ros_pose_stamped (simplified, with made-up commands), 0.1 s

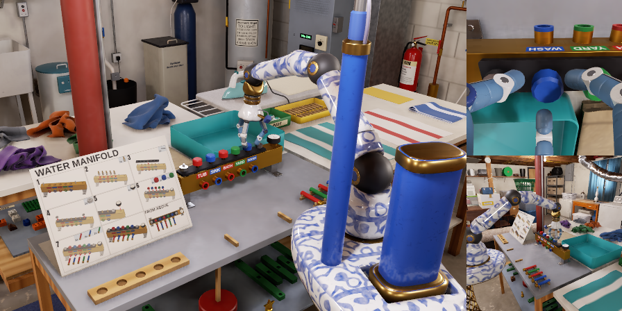R 609 180 158, 0 5 -100, 11 99 5, 44, tips 0 -30 146, 27 15 146, -26 15 146. Base. Camera -983 645 856, 88 -23 -41, -24 -97 2
pose: {position: {x: 0.6092, y: 0.1799, z: 0.1581}, orientation: {x: 0.054, y: 0.998, z: 0.025, w: 0.001}}
gripper: {position: 0.0444}
thumb: {thumb_x: 0.0000, thumb_y: -0.0297, thumb_z: 0.1465}
index: {index_x: 0.0266, index_y: 0.0154, index_z: 0.1463}
middle: {middle_x: -0.0262, middle_y: 0.0150, middle_z: 0.1464}
base: {forward: 0.0000, left: 0.0000, turn_left: 0.000}

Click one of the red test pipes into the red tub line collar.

pose: {position: {x: 0.5905, y: 0.1641, z: 0.1808}, orientation: {x: 0.093, y: 0.995, z: 0.025, w: 0.001}}
gripper: {position: 0.0450}
thumb: {thumb_x: 0.0000, thumb_y: -0.0298, thumb_z: 0.1465}
index: {index_x: 0.0265, index_y: 0.0152, index_z: 0.1462}
middle: {middle_x: -0.0265, middle_y: 0.0154, middle_z: 0.1463}
base: {forward: -0.0001, left: 0.0002, turn_left: 0.000}
